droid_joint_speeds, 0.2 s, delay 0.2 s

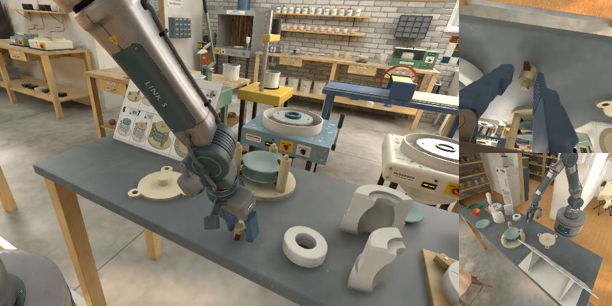R joints 44 20 127 38 18 -66, 415 -312 889, 36 -8 -93, 23 97 1, 40. Torso joints 118. Base. Camera -14 -467 1316, 82 34 -46, 41 -91 6

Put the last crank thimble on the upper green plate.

[0.00, 0.00, 0.00, 0.00, 0.00, 0.00, 1.00, 0.000, 0.000, 0.000, 0.00]
